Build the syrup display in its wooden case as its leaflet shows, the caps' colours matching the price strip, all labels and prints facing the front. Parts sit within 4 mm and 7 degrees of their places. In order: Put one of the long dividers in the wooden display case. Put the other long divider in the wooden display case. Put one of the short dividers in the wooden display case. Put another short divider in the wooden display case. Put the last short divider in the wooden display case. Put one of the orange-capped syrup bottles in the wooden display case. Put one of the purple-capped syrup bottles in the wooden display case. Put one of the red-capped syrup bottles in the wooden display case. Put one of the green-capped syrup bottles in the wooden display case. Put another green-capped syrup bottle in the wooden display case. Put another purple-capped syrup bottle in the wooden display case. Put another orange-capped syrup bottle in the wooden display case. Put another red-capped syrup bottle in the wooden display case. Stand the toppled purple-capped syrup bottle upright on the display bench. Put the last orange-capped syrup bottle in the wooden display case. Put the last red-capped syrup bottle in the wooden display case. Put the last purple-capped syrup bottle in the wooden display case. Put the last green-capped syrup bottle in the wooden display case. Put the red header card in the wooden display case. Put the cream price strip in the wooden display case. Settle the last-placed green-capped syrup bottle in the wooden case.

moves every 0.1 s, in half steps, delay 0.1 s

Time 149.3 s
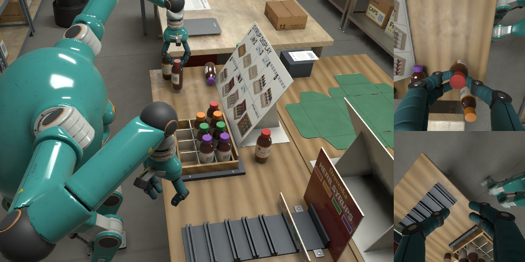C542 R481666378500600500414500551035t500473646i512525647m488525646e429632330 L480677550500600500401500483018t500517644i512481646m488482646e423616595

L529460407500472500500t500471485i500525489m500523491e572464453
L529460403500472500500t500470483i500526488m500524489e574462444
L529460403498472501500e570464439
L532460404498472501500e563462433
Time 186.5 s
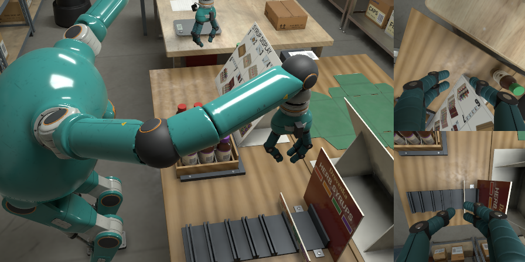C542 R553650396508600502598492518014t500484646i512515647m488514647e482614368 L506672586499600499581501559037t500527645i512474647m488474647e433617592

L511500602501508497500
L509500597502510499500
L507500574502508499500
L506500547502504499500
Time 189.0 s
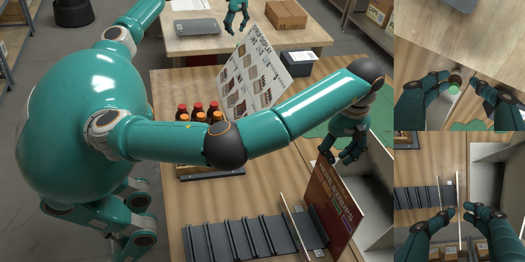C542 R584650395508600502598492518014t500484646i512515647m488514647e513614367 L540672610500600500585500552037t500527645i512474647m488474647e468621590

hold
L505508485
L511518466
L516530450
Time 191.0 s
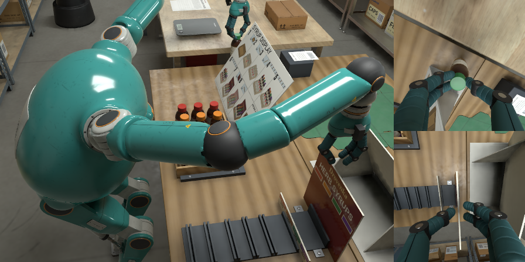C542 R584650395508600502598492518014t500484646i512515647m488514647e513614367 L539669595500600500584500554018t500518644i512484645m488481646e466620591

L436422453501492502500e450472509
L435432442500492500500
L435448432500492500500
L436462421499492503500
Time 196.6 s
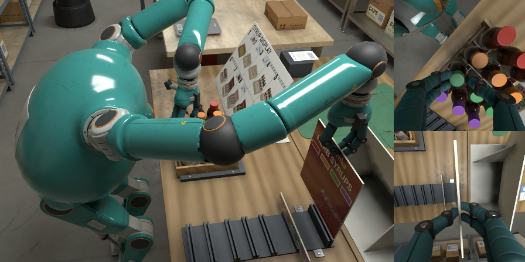C542 R580640395508600501598492517000t500492645i512508646m488508646e512610368 L493676457499600497563503578029t500524645i512479646m488476646e499603531

R439474585 L493452558502500499500t500501500i500497500
R437476586e493478511 L490474586t500502500m500499500
R438476588500500500500e495474517 L490488603t500502501i500498501e462498603
R440474587498500501500e499474526 L489492606
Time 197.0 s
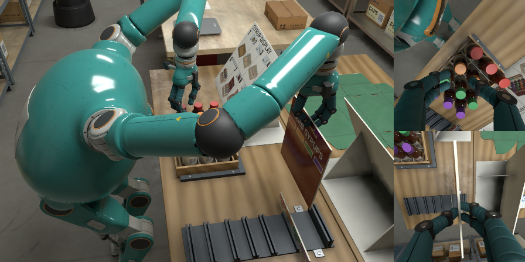C542 R567634414508600500598492517000t500492645i512507646m488508646e510606369 L491667471499600497563503578033t500525645i512476646m488475646e494600543

R439474585e502476531 L487492607502500499500
R439476585e504476535 L487494607
R437478586500498500500e503474539 L489494606
R438482588e502472546 L489494606
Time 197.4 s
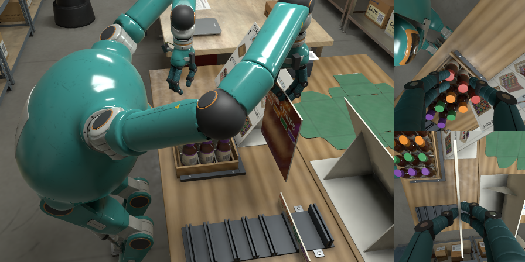C542 R552628435509600499598491518000t500492645i512507646m488508646e510599377 L488666497500600497563502578034t500526646i512475647m488475646e479603572

R440494587498500501500 L487492607
R439508585 L489492606502500499500
R439518585 L489492606504500499500
R440524583 L489492606i500499500
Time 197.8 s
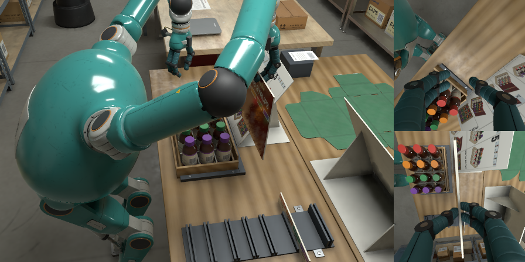C542 R538629453509600497598492518000t500492645i512507646m488508646e511595388 L485664520500600498563502578034t500526646i512475647m488475646e458612591

R443530578498500501500e504486552 L488492604
R450534569e502488548 L489492606
R469538545e506498528 L489492606
R488536519 L489492606
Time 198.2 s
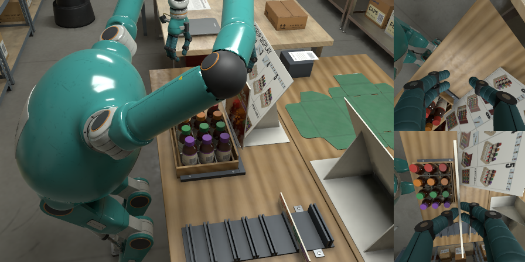C542 R528637468509600496598492518000t500492645i512507646m488508646e512593397 L482662544500600498563502578035t500526646i512474647m488475646e435620599

R497522503 L490492603504500499500
L490494603
L490500597e441530500
L492508586e453526498
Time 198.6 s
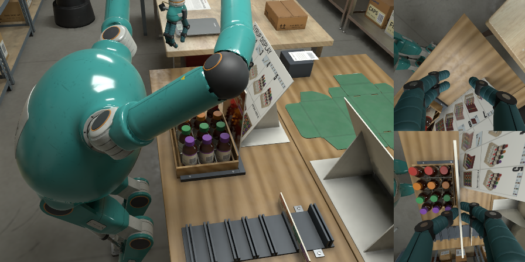C542 R528640468509600497598492518000t500492645i512507646m488508646e513594397 L479662566500600499563501578035t500526646i512474647m488475646e417627600

L497520552
L500528523
L500520506
hold
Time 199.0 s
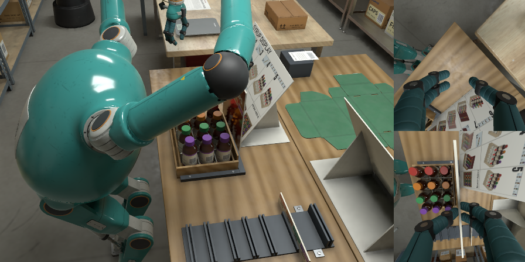C542 R528639468509600497598492518000t500492645i512507646m488508646e513594397 L478666573500600500563501578035t500526646i512474647m488475646e412629600

hold
hold
R492508501501502502500
R486514503
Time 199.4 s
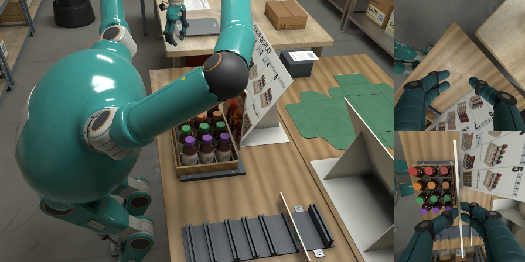C542 R527640468508600497598492517000t500492645i512507646m488508646e513594397 L478666573500600500563500578035t500526646i512474647m488475646e412629600

R488522502499502503500
R496526501499502503500
R503526501
R503520501
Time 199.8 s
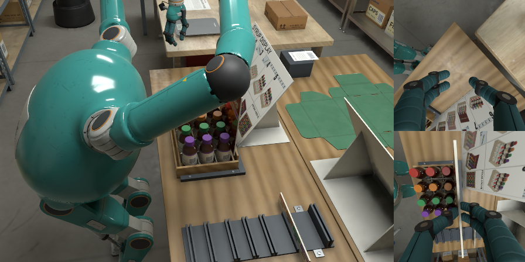C542 R526645468507600496599494516000t500492645i512507646m488508646e514596397 L478666573500600500563500578035t500526646i512474647m488475646e412629600

R503512501502500493500
R503508501502500489500
R502508499
R502510499501500497500
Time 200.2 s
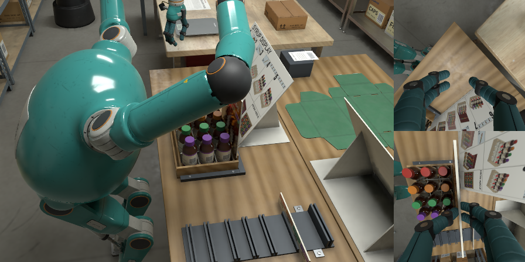C542 R526647469512599497598489516000t500492645i512507646m488508646e514596396 L478666573500600500563500578035t500526646i512474647m488475646e412629600

R500510500
R499508503
R500506511
R497506516499500503500
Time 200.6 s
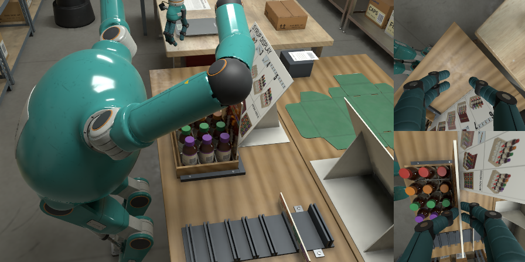C542 R526650469512599497598488516000t500492645i512507646m488508646e515597396 L478666573500600500563500578035t500526646i512474647m488475646e412629600

R497510510
R501518497501500504500e502504495
R506530487505500507500e505512479
R511536483507500508500
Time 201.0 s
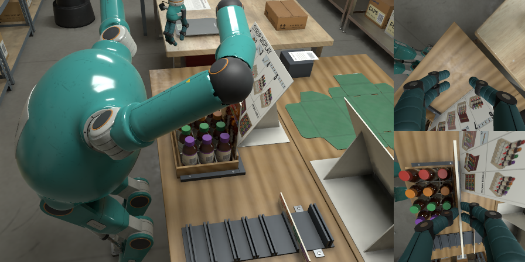C542 R526653470510600498598491516000t500492645i512507646m488508646e516598398 L478666573500600500563500578035t500526646i512474647m488475646e412629600

R508534487505500507500
R503524490503500503500
R496514495502500499500i500491496m500490495
R492504496501500496500
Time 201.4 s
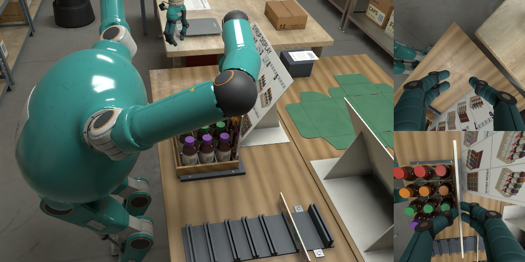C542 R527659468506600501599494516000t500492645i512507646m488508646e518602392 L478666573500600500563500578035t500526646i512474647m488475646e412629600

R493500498
hold
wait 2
R501498502t500506497i500495498m500495498
Rt500501500i500499500m500499500
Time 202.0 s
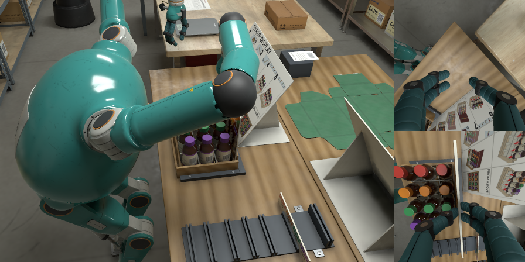C542 R526659467508600501598492516000t500492645i512507646m488508646e517602392 L478666573500600500563500578035t500526646i512474647m488475646e412629600

R500498500t500499500i500501500m500501500
R500496500t500498500i500503500m500503500
R500482500t500497499i500504499m500504499
R501468497t500501500i500499500m500499500
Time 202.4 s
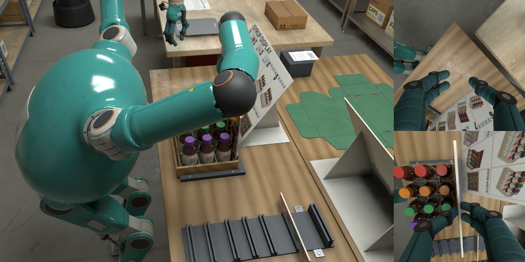C542 R527659467508600501598492516004t500489645i512510647m488510646e517601392 L478666573500600500563500578035t500526646i512474647m488475646e412629600

R507456483t500496500i500504500m500503500
R517454464m500503500
R529468439t500496500i500504500m500504500
R541488418500498500500e482510430
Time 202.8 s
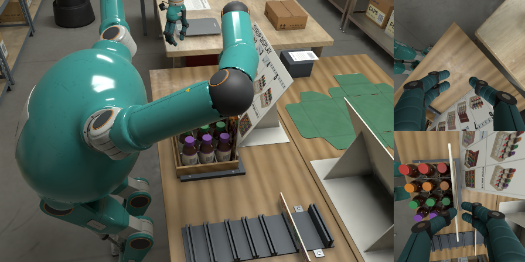C542 R528650464508600501598492516009t500486645i512513646m488512646e515600389 L478666573500600500563500578035t500526646i512474647m488475646e412629600

R547504405t500499500
R545514406
R543534413
R541550419
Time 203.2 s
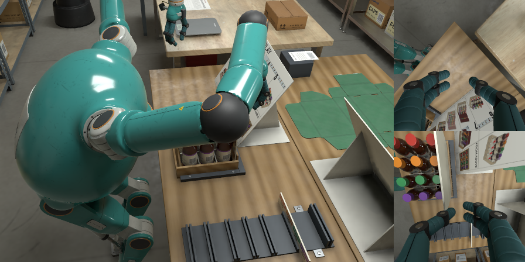C542 R537650445508600502598492516013t500484645i512515647m488515646e511604373 L478666573500600500563500578035t500526646i512474647m488475646e412629600

R540558422
R538560423e477532447
R538560421e476530451
R538560423e478532455
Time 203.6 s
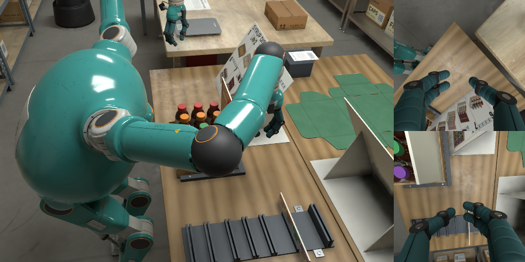C542 R546662427507600502598492516013t500484645i512515647m488515646e508612361 L478666573500600500563500578035t500526646i512474647m488475646e412629600

R538562423499498498500e477530459
R538562423e477528464
R538560423
R538560423
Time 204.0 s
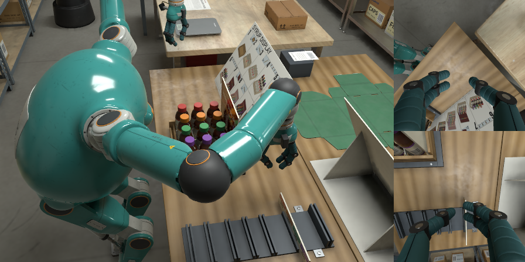C542 R555677408508600501598492517013t500484645i512515647m488515646e502620350 L478666573500600500563500578035t500526646i512474647m488475646e412629600

R537558425
R536556428
R527542446
R517526464
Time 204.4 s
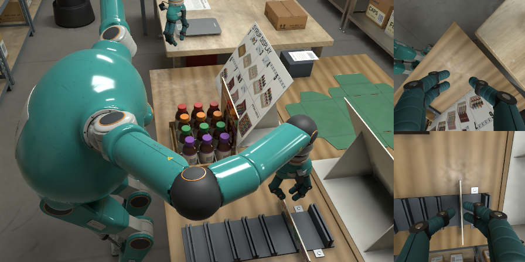C542 R563689392508600501598492517013t500484645i512515647m488515646e499625346 L478666573500600500563500578035t500526646i512474647m488475646e412629600

R507512485
hold
R500500500
hold
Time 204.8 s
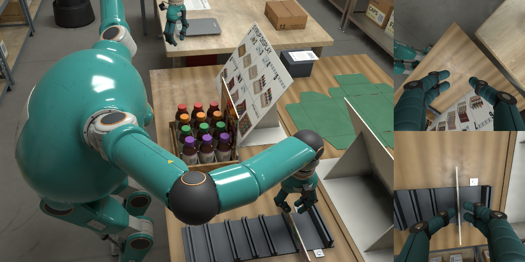C542 R565692389508600501598492517013t500484645i512515647m488515646e499625346 L478666573500600500563500578035t500526646i512474647m488475646e412629600

R499502498
R502508493
R505520483
R506534475
R506544470t500504500i500496500m500497500
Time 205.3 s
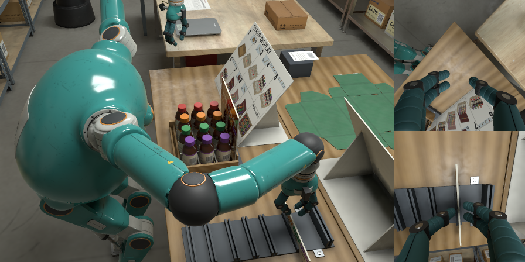C542 R565694388508600501598492518013t500484645i512515647m488515646e499626346 L478666573500600500563500578035t500526646i512474647m488475646e412629600

R505542479t500505500i500495500m500496500
R501532491t500505500i500495500m500496500
R500518500t500505500i500495500m500496500e503498503
Rt500505500i500495500m500496500
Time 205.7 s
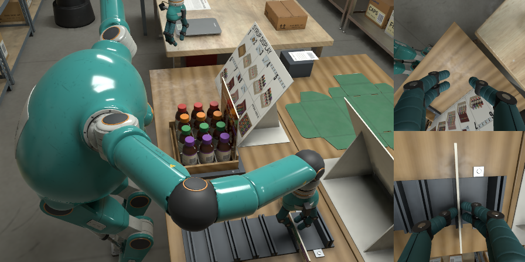C542 R566703383508600501598492517004t500489645i512510647m488511646e499628345 L478666573500600500563500578035t500526646i512474647m488475646e412629600

Rt500500501i500499500m500496500
Rt500499500m500495500
Rt500504498i500496498m500498499
Rt500509496i500494497m500497498
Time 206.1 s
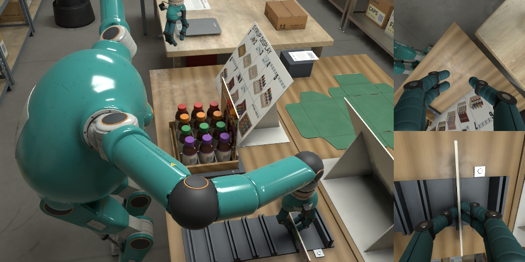C542 R566703383508600501598492517002t500489646i512509647m488508647e499628345 L478666573500600500563500578035t500526646i512474647m488475646e412629600

R500496500t500511495i500492497m500496497
R500480500m500495498
R500464500t500509496
R500466500
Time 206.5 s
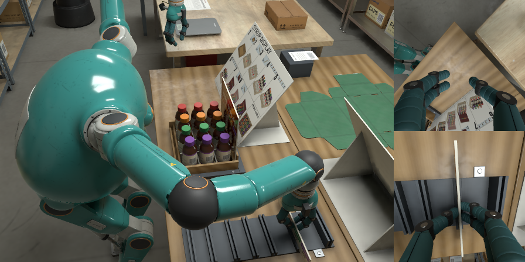C542 R566701383508600501598492517000t500492645i512508647m488508646e499627345 L478666573500600500563500578035t500526646i512474647m488475646e412629600

R500480500m500494497
R500492500
hold
hold
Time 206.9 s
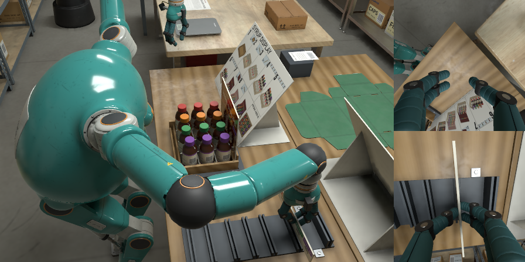C542 R566696383508600501598492517000t500491645i512508647m488508646e498626345 L478666573500600500563500578035t500526646i512474647m488475646e412629600

hold
B497500500
B488499500
B475497500
B462496500
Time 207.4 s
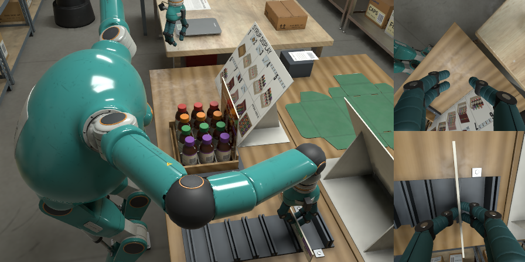C542 R565697383508600501598492518000t500492645i512508647m488508646e496626344 L477667573500600500563500578035t500526646i512474647m488475646e410629599

B451495500
B444495500
L498500501 B439494500
B437494500
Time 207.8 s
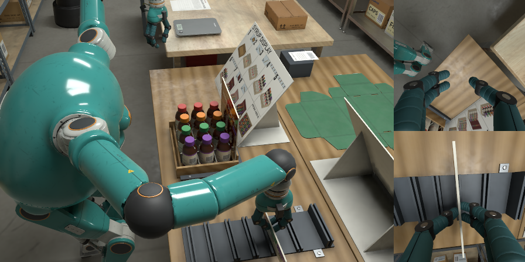C542 R545697378508600501598492517000t500492645i512508647m488508646e477626339 L458666567500600500563500578035t500526646i512474647m488475646e391629594

B439494500
B443495500
B450495500
B459496500
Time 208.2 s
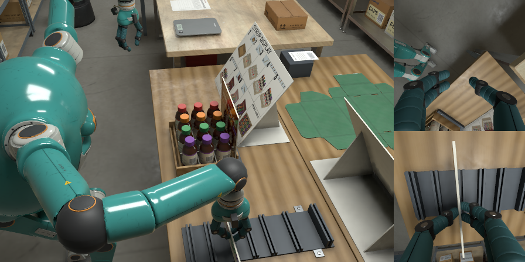C542 R519696370508600501598492517000t500492645i512508647m488508646e451626332 L432666560500600500563500578035t500526646i512474647m488475646e366629587

B471497500
B484498500
hold
hold
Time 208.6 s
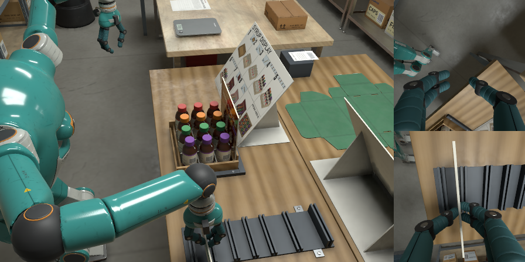C542 R505696367509600501598491517000t500492645i512508647m488508646e438626328 L418666556500600500563500578035t500526646i512474647m488475646e352629583

hold
hold
hold
hold
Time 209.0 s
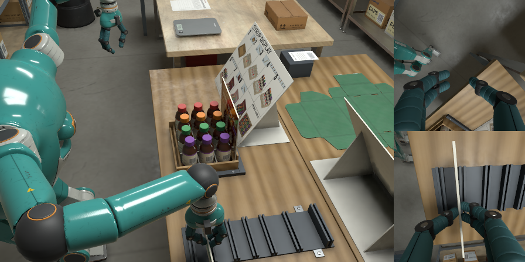C542 R506696367508600501598492517000t500492645i512508647m488508646e439626328 L419666557500600500563500578035t500526646i512474647m488475646e353629583

hold
R497486503
R491470512501500497500
R474468535502500493500
